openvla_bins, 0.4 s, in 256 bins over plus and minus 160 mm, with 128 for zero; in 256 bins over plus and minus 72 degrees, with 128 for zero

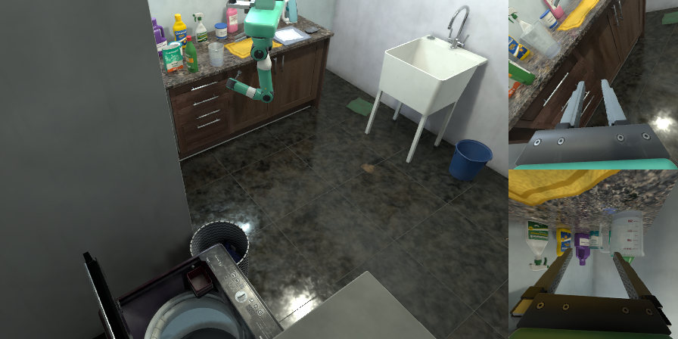R -145 -1048 2883, -93 33 18, 8 65 -75, 80. L -134 -608 2521, 4 -25 97, 89 44 8, 32. Base. Camera 1406, 0 -72 -70

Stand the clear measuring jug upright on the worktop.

120 133 120 129 121 130 254 128 128 128 128 128 128 101 128 128 128
